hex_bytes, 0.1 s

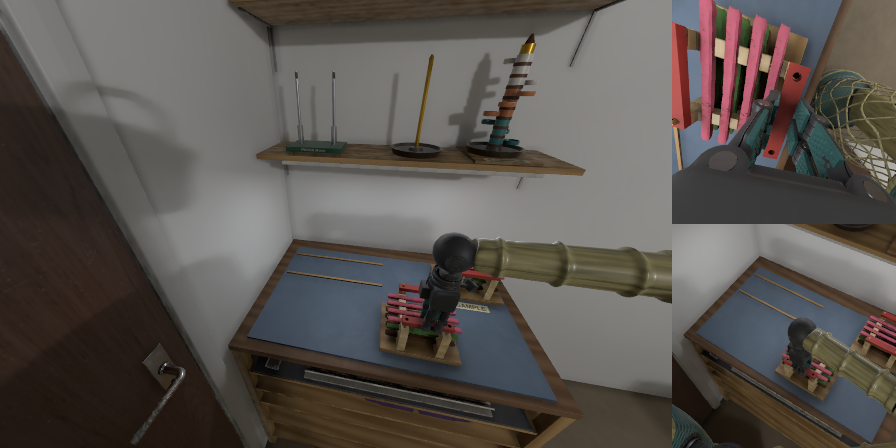R 256 530 385, 0 100 0, -20 0 -98, 21. Base. Camera 694, 0 51 86, 100 0 0

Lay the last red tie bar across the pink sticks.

8087FE849800800800D7C800800800
